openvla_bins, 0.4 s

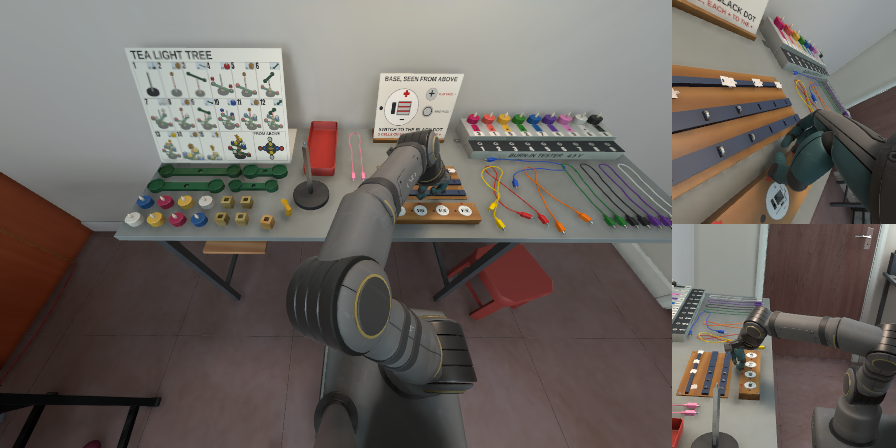R 243 -72 593, 1 57 82, 92 -33 21, 4, tips 14 28 90, 15 52 92, 6 37 62. Base. Camera 479, 0 -56 -83

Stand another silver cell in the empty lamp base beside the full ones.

120 120 136 132 164 174 14 128 128 128 128 128 128 128 128 128 128 128 128
